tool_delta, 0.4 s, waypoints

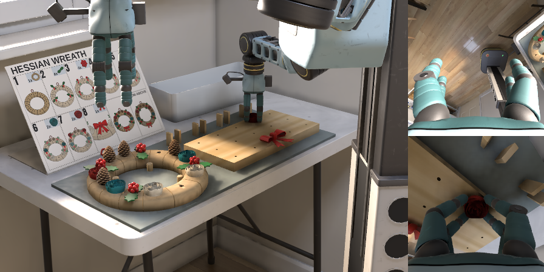R 138 702 1899, 0 100 0, 7 0 100, 25, tips 20 -21 130, 19 21 130, -19 20 130, -19 -21 130. L -137 311 986, 0 100 0, -5 0 100, 112, tips 19 66 131, 19 -66 131, -19 -66 131, -19 66 131. Base. Camera 754, 0 37 93, 100 1 0

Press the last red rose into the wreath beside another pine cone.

R500500492500500499485t499517493i500470485m500471485r500530486 L500499500 B500500500
